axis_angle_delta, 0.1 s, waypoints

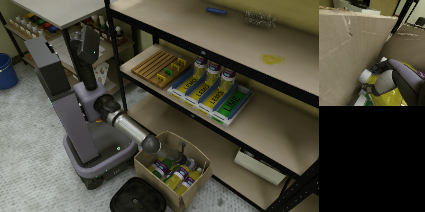R 419 -473 172, 40 30 -86, 35 -92 -16, 25, tips 12 20 104, 18 59 105, 3 57 104, -10 62 102. Base. Camera -167 -947 1521, 39 55 -74, 82 -58 0

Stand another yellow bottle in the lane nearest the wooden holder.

position: -0.4 -0.2 3.6; rotation: 0.22 -0.97 0.01 7.8; gripper: 1.1; thumb: 0.4 3.0 -1.1; index: -0.1 -1.8 -0.5; middle: 0.0 -0.7 -0.2; ring: 0.0 -0.7 -0.2
base: 0.0 0.0 -0.1
